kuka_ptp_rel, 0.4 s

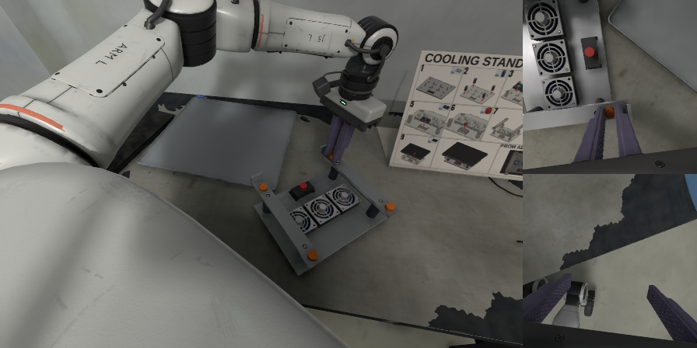R joints -26 132 28 116 -58 71 -140, 392 -295 168, 0 0 -100, 0 -100 0, 128. L joints 102 23 -109 69 -75 81 21, 568 161 83, 0 0 -100, 36 93 0, 16. Torso joints 206. Base. Head 39 49. Camera 131 49 473, 51 41 -75, 62 -78 0

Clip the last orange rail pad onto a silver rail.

R: PTP_REL {A1 -0.20, A2 0.13, A3 0.07, A4 -0.19, A5 0.07, A6 -0.01, A7 -0.08}
L: PTP_REL {A1 -0.72, A2 -0.16, A3 -0.17, A4 -0.36, A5 -0.30, A6 -0.57, A7 -0.17}
L: GRIP(0.3)
